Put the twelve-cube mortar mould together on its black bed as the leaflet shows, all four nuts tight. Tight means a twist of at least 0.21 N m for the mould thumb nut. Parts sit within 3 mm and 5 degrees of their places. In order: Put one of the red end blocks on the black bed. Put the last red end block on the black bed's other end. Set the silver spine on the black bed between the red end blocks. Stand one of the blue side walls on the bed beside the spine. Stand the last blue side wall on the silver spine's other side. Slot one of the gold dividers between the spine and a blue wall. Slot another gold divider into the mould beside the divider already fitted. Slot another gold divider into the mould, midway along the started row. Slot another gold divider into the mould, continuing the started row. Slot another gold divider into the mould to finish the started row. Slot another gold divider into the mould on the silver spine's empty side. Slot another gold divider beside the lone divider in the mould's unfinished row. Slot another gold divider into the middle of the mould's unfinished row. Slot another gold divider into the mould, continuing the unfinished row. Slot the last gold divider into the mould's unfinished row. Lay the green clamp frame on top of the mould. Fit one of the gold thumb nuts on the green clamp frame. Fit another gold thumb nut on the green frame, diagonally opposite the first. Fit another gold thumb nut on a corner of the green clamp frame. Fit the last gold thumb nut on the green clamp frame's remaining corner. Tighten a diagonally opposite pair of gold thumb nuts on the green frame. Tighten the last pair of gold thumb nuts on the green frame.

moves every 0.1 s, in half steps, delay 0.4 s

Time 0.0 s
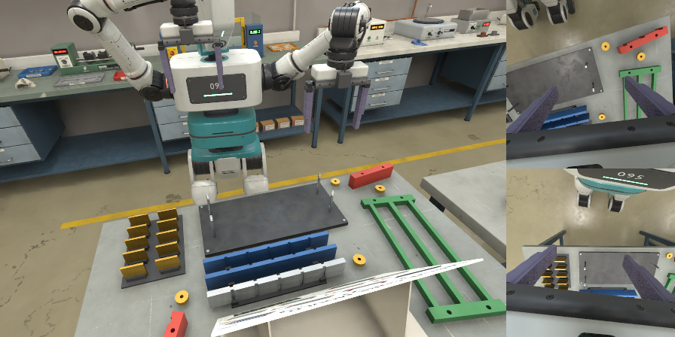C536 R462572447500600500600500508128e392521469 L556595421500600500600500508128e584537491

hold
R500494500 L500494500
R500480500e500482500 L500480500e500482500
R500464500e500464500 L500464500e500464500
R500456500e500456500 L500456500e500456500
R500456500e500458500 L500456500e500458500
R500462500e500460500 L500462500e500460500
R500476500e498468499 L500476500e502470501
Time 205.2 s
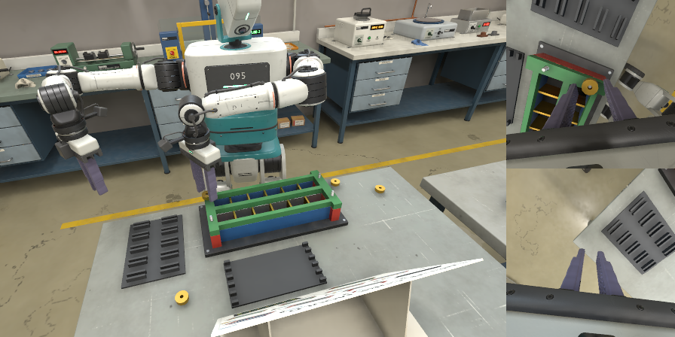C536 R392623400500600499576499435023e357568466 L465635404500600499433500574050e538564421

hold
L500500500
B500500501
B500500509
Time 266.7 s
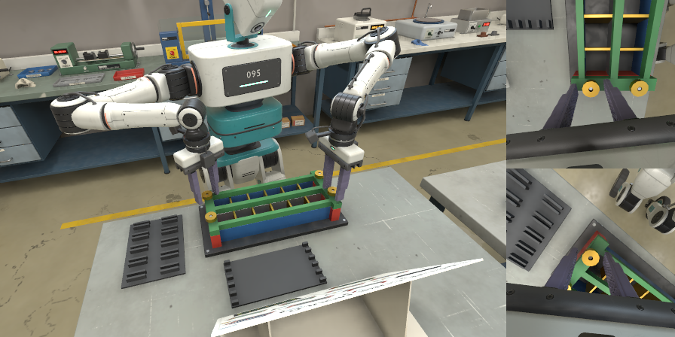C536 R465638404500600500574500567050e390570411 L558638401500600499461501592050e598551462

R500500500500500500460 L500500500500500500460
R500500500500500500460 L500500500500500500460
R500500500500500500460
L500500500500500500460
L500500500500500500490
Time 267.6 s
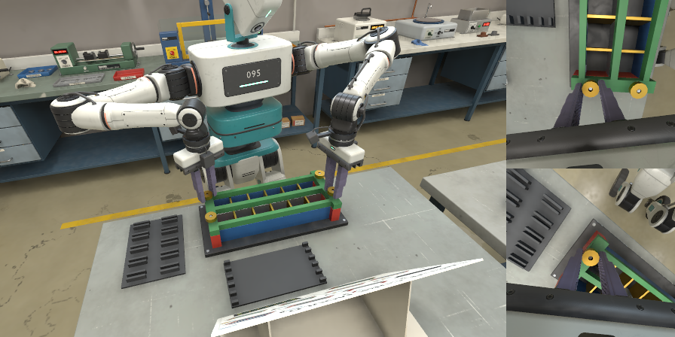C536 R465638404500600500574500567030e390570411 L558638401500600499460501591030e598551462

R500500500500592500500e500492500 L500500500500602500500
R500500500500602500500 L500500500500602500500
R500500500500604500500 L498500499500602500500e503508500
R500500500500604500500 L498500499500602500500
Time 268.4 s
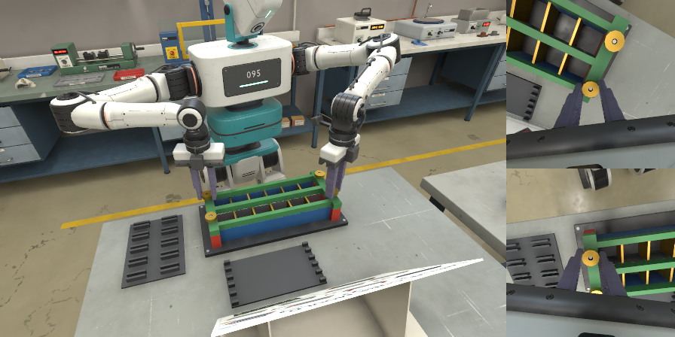C536 R465638404500600500599500484030e390569411 L558638401500600500576500565030e600555462

R501500498500604500500e500496500 L498500499500602500500e501510498
R501500498498604499500 L498500499500602500500
R501500498498604499500 L498500499500602500500e503506502
R501500498498604499500 L498500499500602500500
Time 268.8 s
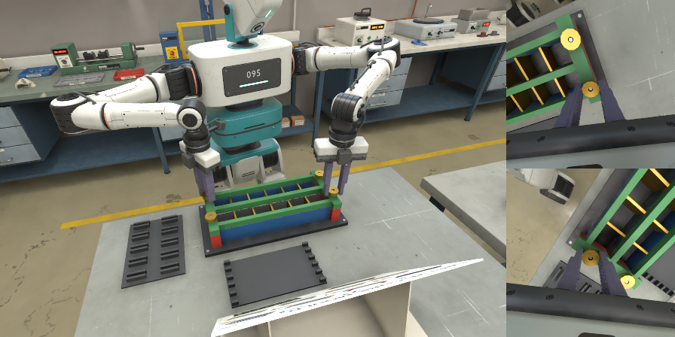C536 R465638404500600500557500418030e390570411 L558638401500600500600500491030e601558462

R501498498498606499500 L498500499500602500500
R501500498498606499500e500494500 L498500499500604500500e502506501
R501500498498604499500 L498500499500604500500
R501500498498604499500 L498500499500602500500
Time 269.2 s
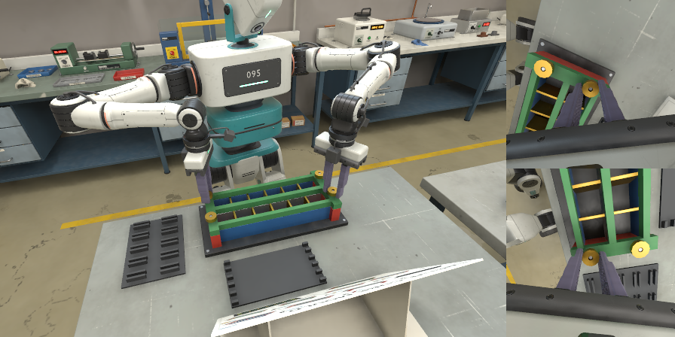C536 R465639404500600500480500402030e390570411 L558638401500600500564500423030e601560462

R501500498498604499500 L500500500499602502500e503504502
R501500498500604500500 L500500500499602502500
R500500497499604502500e501494498 L500500500500602500500
R500500497499604502500 L500500500500602500500
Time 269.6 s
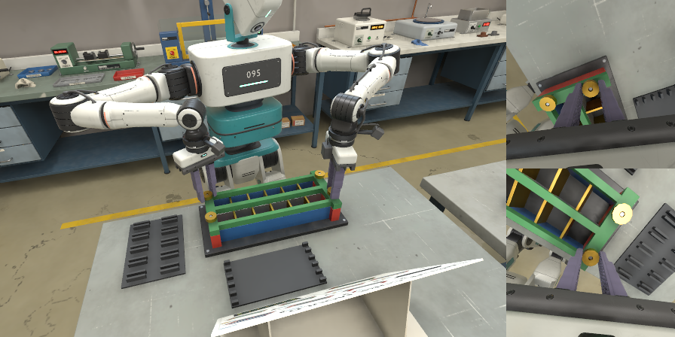C536 R465639404500600500415500447030e390569411 L558638401500600500490500401030e602562461

R500500497499604502500 L500500500500604500500e502502501
R498500499499604502500 L500500500500604500500
R498500499499604502500 L500500500500602500500
R498500499500604500500 L500500500500602500500e502504501
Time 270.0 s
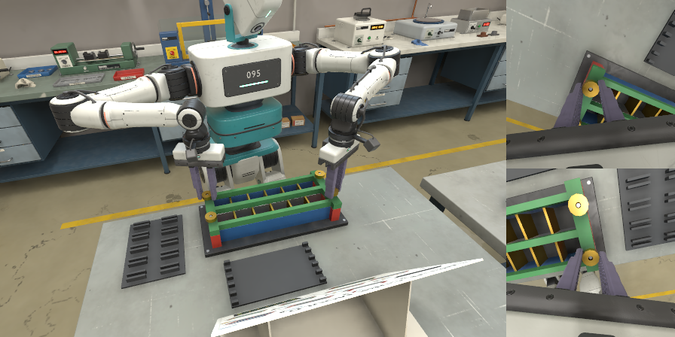C536 R465639404500600500403500524030e390569411 L558638401500600500422500437030e602564461

R498500499500588500500 L500500500500586500500
R498498499500548500500e503494500 L500500500500546500500
hold
hold
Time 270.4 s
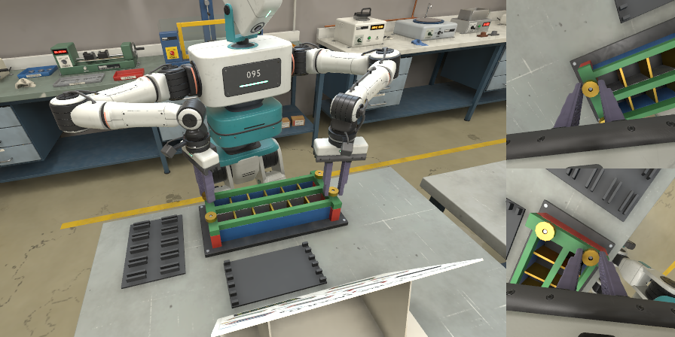C536 R465639404500600500450500586030e390569411 L558638401500600500401500511030e602565461

hold
R500498500499498502511 L500500500500500500511
hold
R500498500500500500500
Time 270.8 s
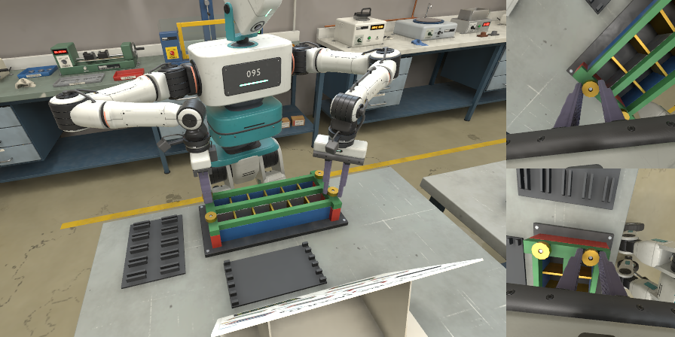C536 R465639404500600500479500598030e390569411 L558638401500600500409500540030e602565461

hold
hold
hold
R500502500500482500500 L500500500500482500500
R500502500500440500500 L500500500500440500500
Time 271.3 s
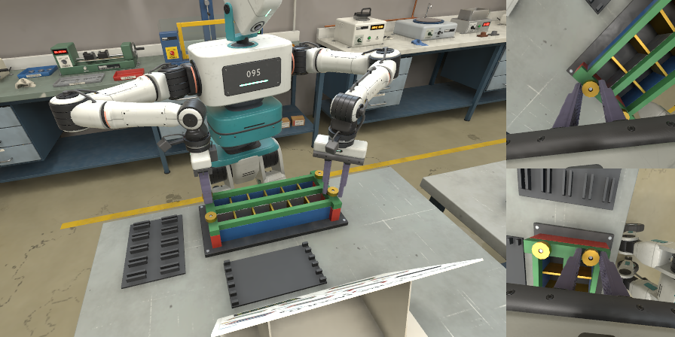C536 R465638404500600500479500598041e390569411 L558638401500600500409500541041e602565461

R500500500500406500500 L500500500500408500500
R498500499500396500500 L500500500500396500500e500494503
R498500499500394500500e502496501 L500500500500394500500
R500498500500394500500 L500500500500394500500
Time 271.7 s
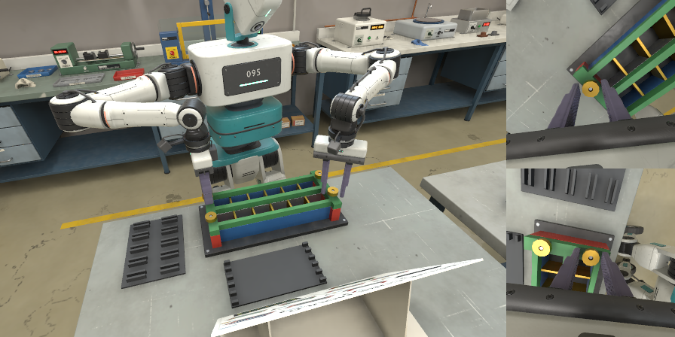C536 R465639404500600500467500594041e390569411 L558638401500600500404500529041e602565461

R502500501500394500500 L499500502500392500500
R500502500500394500500 L500500500500392500500e499488502
R500500500500392500500 L498500499500394500500
R500500500500392500500e500498500 L498500499500394500500
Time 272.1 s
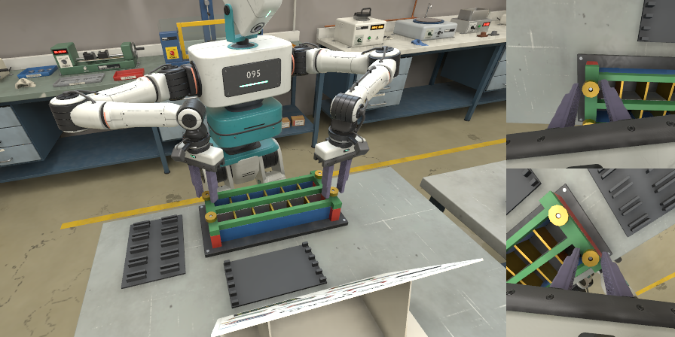C536 R465638404500600500409500542041e390569412 L558638401500600500412500452041e602564461

R500500500500394500500 L500500500500394500500
R500500500500394500500 L500500500500394500500
R500500500500394500500 L500500500500394500500e499490502
R500500500500394500500e503496500 L500500500500394500500
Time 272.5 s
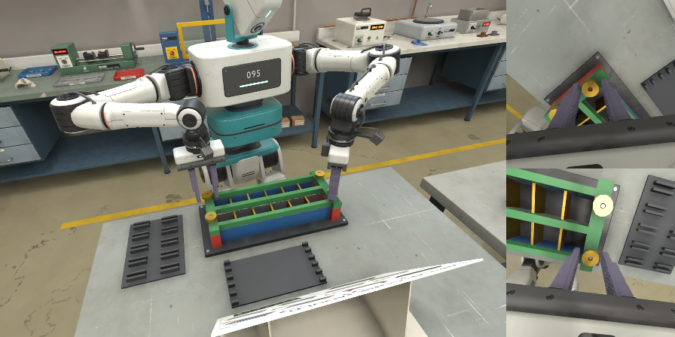C536 R465639404500600500408500461041e390570411 L557638401500600500476500403041e602563461

R500500500500394500500 L500498500500394500500
R500500500500394500500 L500500500499394502500e500490503
R500500500500394500500 L500500500500394500500
R500500500500394500500 L500500500502392501500
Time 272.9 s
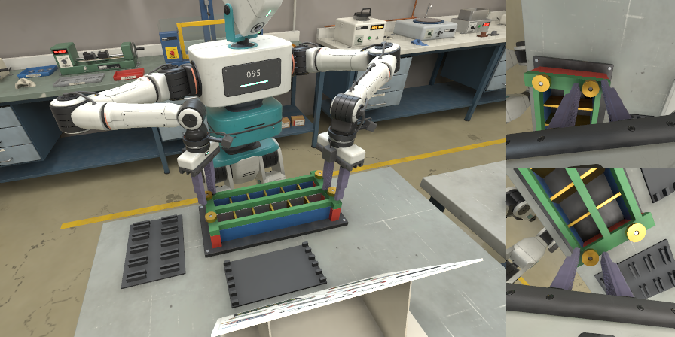C536 R465639404500600500465500406041e390570411 L557638401500600500555500416041e602561461

R500500500500394500500 L500500500500392500500e497488500
R500500500500394500500 L503500500500394500500
R500500500500392500500e501496498 L500500500500394500500e496486502
R500500500502392501500 L500500500500394500500
